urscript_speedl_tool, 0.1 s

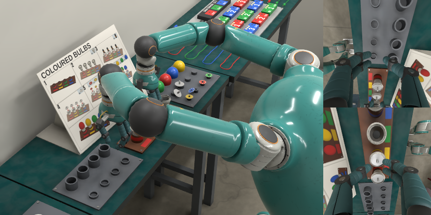R -35 1049 1499, 0 100 -2, 89 -1 -46, 25, tips 0 -22 145, 12 20 147, -12 20 147. L -127 1035 1303, 1 100 -1, -88 1 47, 26, tips 0 22 146, 12 -21 147, -12 -21 146. Base. Camera 1143, 1 57 82, 100 -2 0

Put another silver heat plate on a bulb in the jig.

speedl(in_tool([0.102, -0.004, -0.112, 0.00, 0.00, 0.00]), a=5) # right
rq_move(204) # right
set_thumb([0.000, 0.000, 0.000]) # right
set_index([0.000, 0.000, 0.000]) # right
set_middle([0.000, 0.000, 0.000]) # right
speedl(in_tool([0.000, 0.000, 0.000, 0.00, 0.00, 0.00]), a=5) # left
rq_move(202) # left
set_thumb([0.000, 0.000, 0.000]) # left
set_index([0.000, 0.000, 0.000]) # left
set_middle([0.000, 0.000, 0.000]) # left
set_base([0.000, 0.000, 0.00])
